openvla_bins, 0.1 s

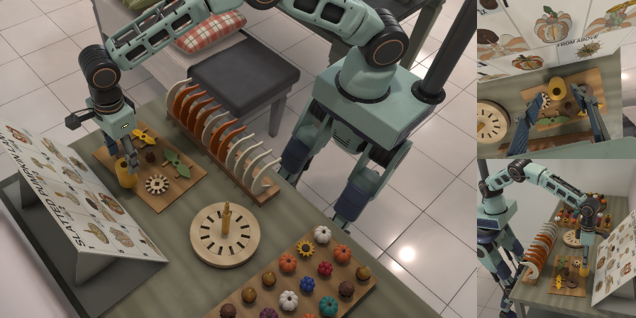R -284 -4 1035, -6 62 79, -71 -58 40, 69. Base. Camera 939, 6 -61 -79

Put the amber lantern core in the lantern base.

128 132 134 128 128 128 128 128 128 128
